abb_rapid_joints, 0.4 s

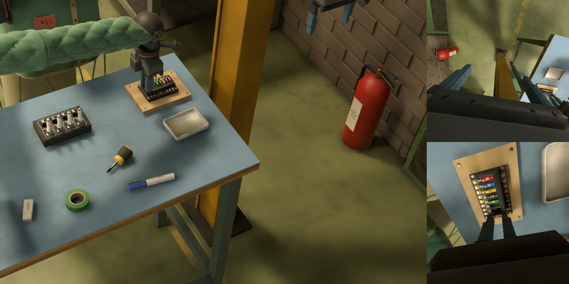R joints 118 17 -101 122 -69 74 10, 499 126 56, 0 0 -100, 100 0 0, 18. L joints 121 66 -93 89 103 -116 26, 713 563 289, 0 0 -100, 0 -100 0, 110. Torso joints 449. Camera 1807 -561 1501, -54 39 -75, 51 86 8
T_ROB_R: MoveAbsJ [117.6,16.5,-100.8,122.1,-68.7,74.5,10.0], vmax, fine, tool0;
T_ROB_R: g_MoveTo 18.0;
T_ROB_L: MoveAbsJ [121.5,66.0,-93.0,89.4,103.0,-115.5,25.9], vmax, fine, tool0;
T_ROB_L: g_MoveTo 110.0;
Set_torso [449.1];

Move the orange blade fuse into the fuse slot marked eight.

T_ROB_R: MoveAbsJ [117.5,16.4,-100.9,122.2,-68.9,74.5,10.2], vmax, fine, tool0;
T_ROB_R: g_MoveTo 0.0;
T_ROB_L: MoveAbsJ [121.5,66.0,-92.9,89.3,103.0,-115.6,25.9], vmax, fine, tool0;
